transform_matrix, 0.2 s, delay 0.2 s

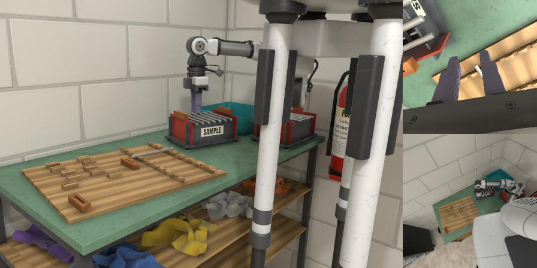R 592 107 170, 0 0 -100, -100 10 0, 26. Base. Camera -523 687 413, 85 -46 -26, -47 -88 2
matrix: -0.098 -0.995 -0.004 0.592 -0.995 0.098 -0.003 0.107 0.004 0.004 -1.000 0.170; gripper: 0.026
base: 0.000 0.000 0.000

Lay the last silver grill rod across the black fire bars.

matrix: 0.150 -0.989 -0.001 0.598 -0.989 -0.150 0.002 0.202 -0.002 0.001 -1.000 0.109
